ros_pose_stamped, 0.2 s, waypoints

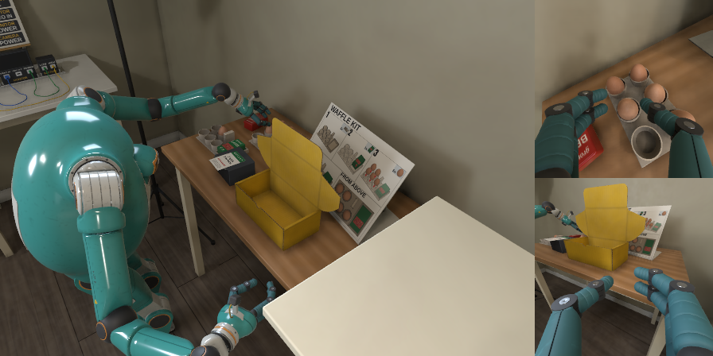R 306 -533 111, 81 57 -12, 58 -81 9, 28, tips 0 -23 145, 12 22 147, -12 22 147. L 700 225 96, 76 -14 -63, -34 -92 -21, 44, tips 0 31 145, 12 -31 147, -12 -30 147. Base. Camera 67 -1056 916, 35 70 -62, 89 -45 0
right_pose: {position: {x: 0.3064, y: -0.5326, z: 0.1108}, orientation: {x: -0.703, y: -0.259, z: -0.640, w: 0.171}}
right_gripper: {position: 0.0281}
right_thumb: {thumb_x: 0.0000, thumb_y: -0.0231, thumb_z: 0.1454}
right_index: {index_x: 0.0115, index_y: 0.0221, index_z: 0.1468}
right_middle: {middle_x: -0.0115, middle_y: 0.0221, middle_z: 0.1468}
left_pose: {position: {x: 0.6998, y: 0.2245, z: 0.0960}, orientation: {x: -0.880, y: 0.203, z: -0.429, w: 0.021}}
left_gripper: {position: 0.0444}
left_thumb: {thumb_x: 0.0000, thumb_y: 0.0311, thumb_z: 0.1455}
left_index: {index_x: 0.0115, index_y: -0.0306, index_z: 0.1468}
left_middle: {middle_x: -0.0115, middle_y: -0.0302, middle_z: 0.1466}
base: {forward: 0.0000, left: 0.0000, turn_left: 0.000}

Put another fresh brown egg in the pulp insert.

right_pose: {position: {x: 0.3063, y: -0.5323, z: 0.1112}, orientation: {x: -0.703, y: -0.259, z: -0.640, w: 0.172}}
right_gripper: {position: 0.0282}
right_thumb: {thumb_x: 0.0000, thumb_y: -0.0234, thumb_z: 0.1455}
right_index: {index_x: 0.0115, index_y: 0.0220, index_z: 0.1470}
right_middle: {middle_x: -0.0115, middle_y: 0.0220, middle_z: 0.1470}
left_pose: {position: {x: 0.7076, y: 0.2214, z: 0.0924}, orientation: {x: -0.877, y: 0.201, z: -0.435, w: 0.022}}
left_gripper: {position: 0.0438}
left_thumb: {thumb_x: 0.0000, thumb_y: 0.0306, thumb_z: 0.1455}
left_index: {index_x: 0.0115, index_y: -0.0310, index_z: 0.1467}
left_middle: {middle_x: -0.0115, middle_y: -0.0303, middle_z: 0.1466}
base: {forward: -0.0001, left: 0.0000, turn_left: 0.000}
